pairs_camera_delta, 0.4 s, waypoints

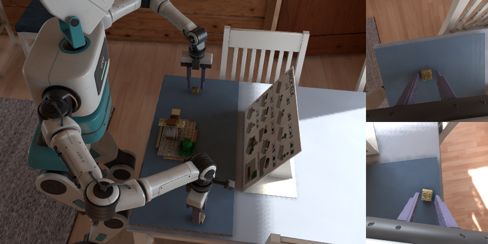R 54 303 1320, -1 68 73, -37 67 -64, 46. L 56 -164 1758, -1 68 73, 99 9 -8, 45. Base. Camera 1224, 1 -68 -73

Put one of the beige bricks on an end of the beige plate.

R: position x=+0 y=+14 z=+16 rotation rx=+0.0 ry=-0.6 rz=-0.6 | L: position x=+0 y=+0 z=+0 | base forward=+0 left=+0 turn_left=+0.0
